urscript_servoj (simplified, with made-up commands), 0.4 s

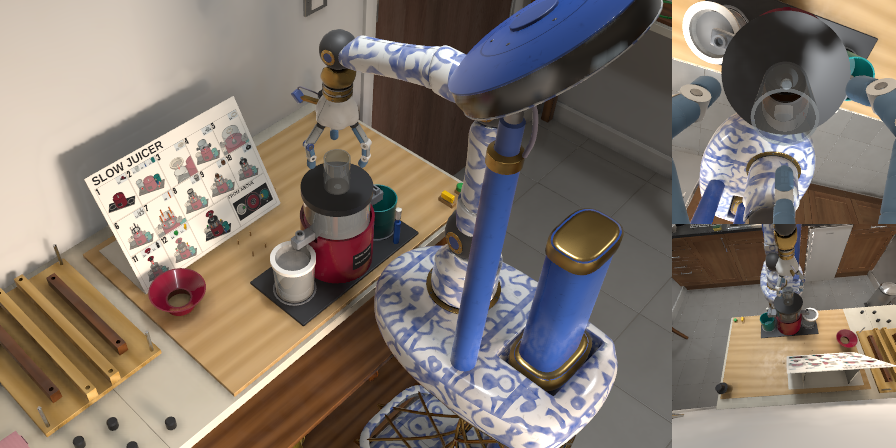R joints 9 -7 19 108 3 78 111, 378 71 347, 0 2 -100, -20 -98 -2, 104, tips 0 -60 147, 52 30 147, -51 30 147. Torso joints 589. Base. Camera -516 971 1433, 49 -50 -72, -71 -71 0
servoj([0.1509, -0.1168, 0.3241, 1.8832, 0.0544, 1.3624, 1.9322])
rq_move(69)
set_thumb([0.000, -0.060, 0.147])
set_index([0.052, 0.030, 0.147])
set_middle([-0.051, 0.030, 0.147])
set_torso([0.589])
set_base([0.000, 0.000, 0.0000])

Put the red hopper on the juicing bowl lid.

servoj([0.0848, -0.0102, 0.4101, 1.7467, 0.0201, 1.3983, 2.0939])
rq_move(0)
set_thumb([0.000, -0.079, 0.147])
set_index([0.069, 0.040, 0.147])
set_middle([-0.069, 0.040, 0.147])
